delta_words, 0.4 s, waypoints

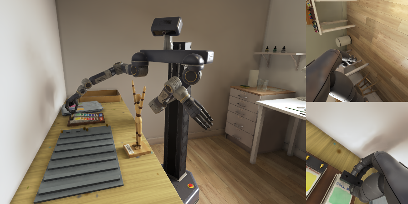R -616 461 1358, -2 100 -3, -95 -3 -30, 17, tips 15 31 124, 24 63 125, 6 63 125, -10 43 56, -22 42 51. L 256 348 899, 67 65 36, -21 -29 93, 96, tips 15 12 123, 21 -106 124, 4 -106 125, -13 -107 122, -28 -104 102. Base. Camera 533, 0 27 96, 100 -1 0

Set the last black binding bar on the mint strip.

R right 1 down 5 tipnear 1 cw 1 close 15t502513496i499492498m500493497r500500500l500500500 L right 0 B500500500
